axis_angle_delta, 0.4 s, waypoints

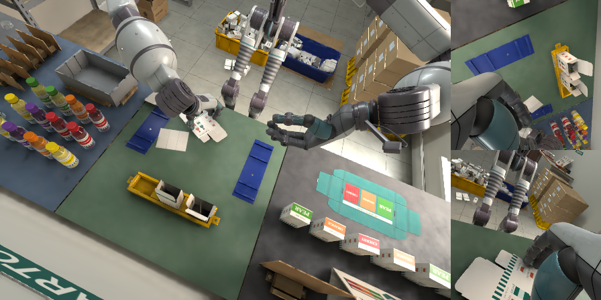R 627 -46 25, -1 1 -100, -90 43 1, 78, tips 21 6 153, 30 103 154, 6 107 154. L 728 200 297, 21 -98 -1, 0 -1 100, 23, tips 22 -36 153, 30 -80 155, 6 -80 155. Base. Camera 1068 157 711, -46 -9 -88, -41 91 12

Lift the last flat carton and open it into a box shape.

right position: 2.4 0.7 12.2; rotation: 0.22 -0.97 -0.12 20.8; gripper: 6.4; thumb: 0.0 0.4 0.0; index: 0.0 -0.2 0.0; middle: 0.0 -0.1 0.0
left position: 0.0 -1.5 3.5; rotation: 0.49 -0.79 -0.37 27.5; gripper: 2.4; thumb: 0.0 0.0 0.0; index: 0.0 0.0 0.0; middle: 0.0 0.0 0.0
